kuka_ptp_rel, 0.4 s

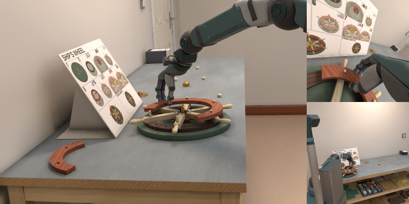R joints 99 67 44 31 14, -45 -786 62, 14 -5 -99, -35 -94 0, 30, tips 15 23 125, 24 69 125, 6 68 125. Torso joints 597. Base. Camera 995 116 417, -71 -66 -25, -66 75 -7

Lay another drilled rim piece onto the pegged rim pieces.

PTP_REL {A1 -0.05, A2 -0.04, A3 0.22, A4 -0.18, A5 0.04}
GRIP(46.6)
SET_thumb({thumb_x 0.1, thumb_y -8.3, thumb_z 0.3})
SET_index({index_x 0.1, index_y 8.3, index_z 0.2})
SET_middle({middle_x 0.1, middle_y 9.2, middle_z 0.2})
